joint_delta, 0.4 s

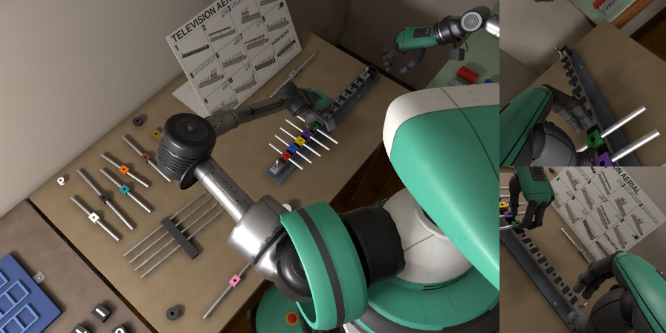R joints 94 76 -90 103 110 -51 -32, 506 -270 987, 5 7 -100, 62 78 8, 24, tips 15 28 124, 24 67 125, 6 66 125, -10 40 66, -21 39 60. L joints 102 30 -116 101 79 -29 17, 477 -33 881, 2 -2 -100, -48 88 -3, 25, tips 14 -26 124, 24 -65 126, 6 -66 125, -10 -43 56, -22 -42 51. Torso joints 270. Base. Camera -100 360 1835, 46 -16 -87, -33 -95 0

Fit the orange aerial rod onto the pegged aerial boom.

R502500501502498499503499t500501500i500500500m500499500r500500500l500500500 L539589495540585487398499t501499501i500500500m500499500r500503505l500502505 T499 B500500500
